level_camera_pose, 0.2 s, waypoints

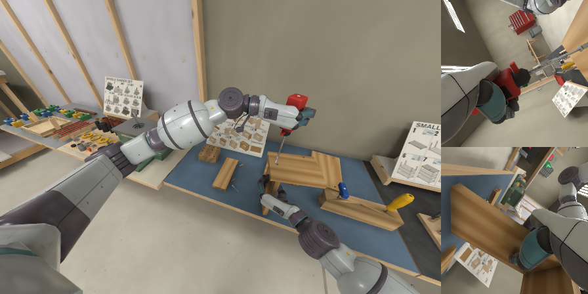R 219 517 417, 17 -1 99, -99 0 17, 11, tips 19 39 153, 27 71 154, 5 71 154. L 286 209 445, 92 5 39, -39 9 92, 0, tips 14 -54 142, 28 -39 132, 8 -43 97. Base. Head 22 38. Camera 1448, 0 62 79, 100 0 0
R555629354517499599401500517011t500500500i500500500m500500500 L572552361592505539461509592000t500500500i500500500m500500500 B500500500 E500500

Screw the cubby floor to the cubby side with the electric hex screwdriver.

R555630354517498599401500517000t508538484i502472487m501488494 L573553361592505539461508592000t504478490i499505496m501504495 B501500500 E498500
